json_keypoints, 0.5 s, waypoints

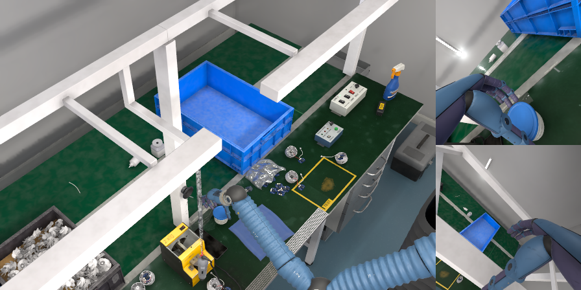R 634 -11 1823, 0 0 -100, 100 0 0, 116, tips 15 -27 139, 23 111 142, 6 111 142, -11 111 137. L 896 469 809, 7 0 -100, -100 0 -7, 72, tips 15 29 138, 27 -59 144, 6 -58 143, -10 -81 137. Camera 85 1394 2543, 45 -51 -73, -75 -66 0
{"right": {"points": [634.2, -11.1, 1942.7, 565.8, -11.3, 1822.8, 702.0, -11.4, 1822.5], "thumb": [15.0, -27.0, 138.7], "index": [23.0, 110.7, 142.2], "middle": [6.1, 110.9, 142.1], "ring": [-10.6, 111.5, 137.5]}, "left": {"points": [887.3, 468.7, 928.2, 849.7, 468.8, 805.4, 941.3, 469.2, 811.6], "thumb": [15.2, 28.5, 138.0], "index": [26.6, -58.9, 143.7], "middle": [5.9, -57.7, 143.4], "ring": [-10.4, -80.6, 137.3]}}

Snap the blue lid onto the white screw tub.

{"right": {"points": [634.2, -11.1, 1942.6, 565.9, -11.2, 1822.7, 702.1, -11.2, 1822.5]}, "left": {"points": [887.3, 468.9, 919.6, 851.2, 469.0, 796.9, 939.7, 469.3, 803.0], "thumb": [15.1, 26.8, 138.8], "index": [26.7, -58.8, 143.7], "middle": [5.8, -55.8, 142.6]}}
